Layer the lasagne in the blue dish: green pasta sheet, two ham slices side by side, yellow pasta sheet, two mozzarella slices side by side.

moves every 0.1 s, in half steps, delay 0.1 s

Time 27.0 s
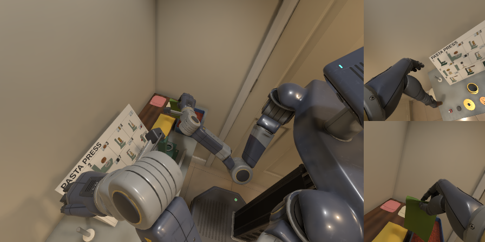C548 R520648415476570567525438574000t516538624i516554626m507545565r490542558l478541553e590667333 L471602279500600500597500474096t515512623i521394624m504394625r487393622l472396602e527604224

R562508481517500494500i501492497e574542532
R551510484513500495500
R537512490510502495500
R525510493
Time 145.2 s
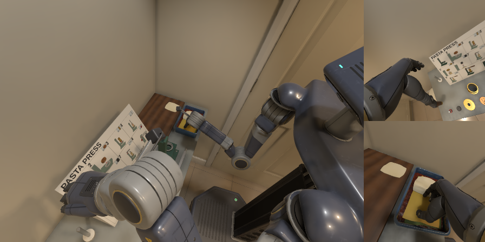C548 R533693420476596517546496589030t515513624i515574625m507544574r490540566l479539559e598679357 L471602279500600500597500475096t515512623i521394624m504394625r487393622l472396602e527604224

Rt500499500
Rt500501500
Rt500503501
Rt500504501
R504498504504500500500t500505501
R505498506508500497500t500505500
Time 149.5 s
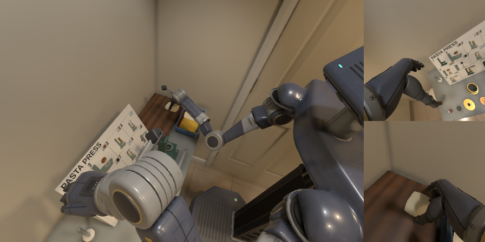C548 R509695460473596512537498593057t515498625i515596626m507544574r490540566l479539559e564663370 L471602279500600500597500475096t515512623i521394624m504394625r487393622l472396602e527604224

R502514500
R502506500
hold
hold
Rt500507500i500493500
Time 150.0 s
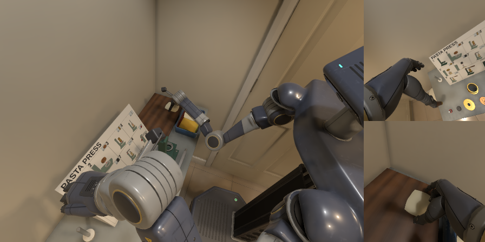C548 R509697460473596512537498593057t515498625i515596626m507544574r490540566l479539559e564664370 L471602279499600500597500475096t515512623i521394624m504394625r487393622l472396602e527604224

Rt500511500i500489500
Rt500511500i500489500
R502502502t499511500i500490500
Rt499511500i500489500
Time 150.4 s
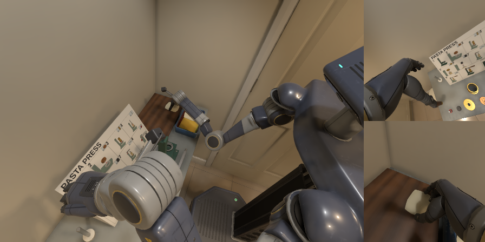C548 R509697460473595512537498593041t516507625i515583626m507544574r490540566l479539559e564664370 L471602279500600500597500475096t515512623i521394624m504394625r487393622l472396602e527604224

Rt499510500i500489500
Rt500510500i500488500
Rt500509500i501487500
Rt500510500i501486500
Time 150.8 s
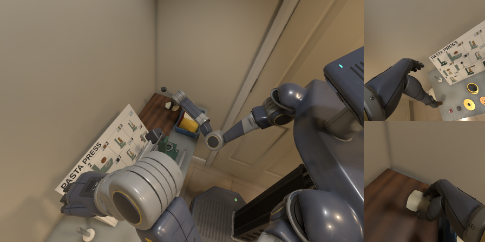C548 R509697460473595513537498593027t515516625i515573626m507544574r490540566l479539559e564664370 L471602279499600500597500475096t515512623i521394624m504394625r487393622l472396602e527604224

Rt500511499i501488499
Rt500512500i500497499
Rt500511500
Rt500501500i500494499
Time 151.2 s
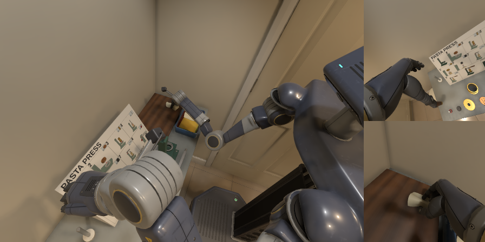C548 R509697461473595513537498593009t515530625i515566626m507544574r490540566l479539559e564664370 L471602279500600500597500474096t515512623i521394624m504394625r487393622l472396602e527604224

Rt500502498i501487498m500500499r500500499l500500499
Rt500506497i502483496m500500497r500500497l501500497
Rt500508497i502486496
Rt500504499i501494498m500500497r500500497l501501497
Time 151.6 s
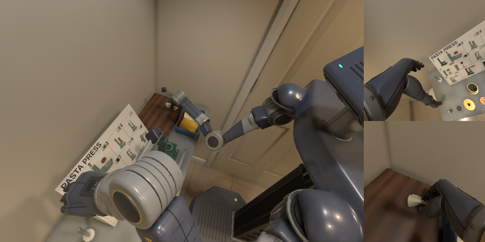C548 R509697461473596513537498593000t516534623i517552624m507544571r490540563l479539557e564664370 L471602280500600500597500475096t515512623i521394624m504394625r487393622l472396602e527604224

Rt500499500i500500501m500500497r500500497
Rt500499501m500500497r500500497l500500498
Rm500500497r500501498l500500498
R502500500t500502500i500499500l500500499
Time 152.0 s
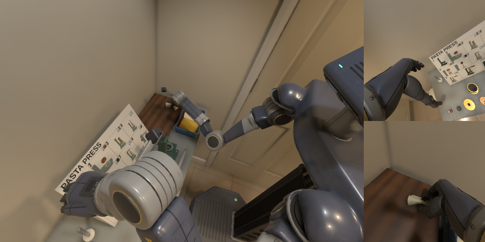C548 R509697460473596513537498593000t515532624i517552624m507544568r491540560l479540554e564664370 L471602279499600500597500475096t515512623i521394624m504394625r487393622l472396602e527604224

Rt500503500i500498500
hold
R502500500t500503499i500497499m500500501
R502498500t500505499i501495499
Rt500504499i501496499m500501500
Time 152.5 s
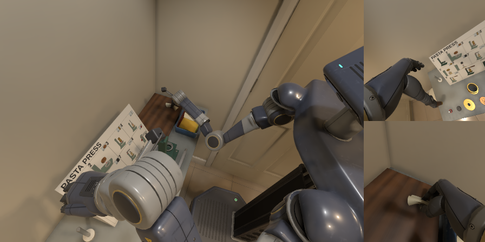C548 R509697460473596513537498593000t515533624i517552625m507544567r491541560l479540554e564664370 L471602279500600500597500475096t515512623i521394624m504394625r487393622l472396602e527604224

R502494502i501497499
R502486502i500496499
R502474500m500499501
R502456496l500500501e483486494
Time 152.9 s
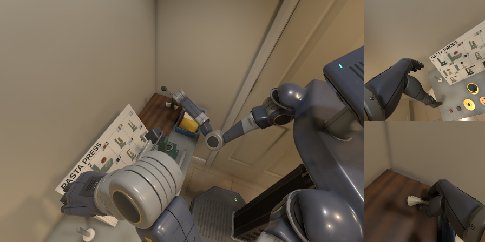C548 R509694460473596513537498593000t515533624i517551625m507544567r491541560l479540554e564663370 L471602279500600500597500475096t515512623i521394624m504394625r487393622l472396602e527604224

R503442490t500505499e481482490
R508436479
R511440469
R511452469
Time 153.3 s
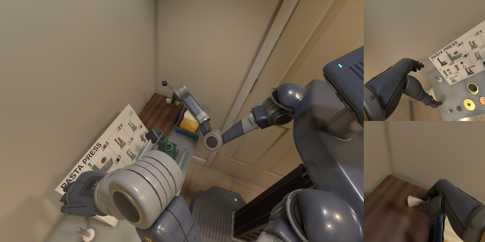C548 R510681456473595513537498593000t515533624i517551626m507543568r491541560l478540555e561661367 L471602279500600500597500475096t515512623i521394624m504394625r487393622l472396602e527604224

R507468475
R505484487i501495498
hold
hold
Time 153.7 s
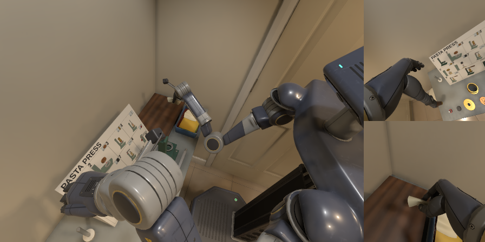C548 R511677452473596513537498593000t515534624i517551625m507543568r491541560l478540555e561660365 L471602279500600500597500475096t515512623i521394624m504394625r487393622l472396602e527604224

hold
R502500500
R506500495
R516500482
R531500469500498500500
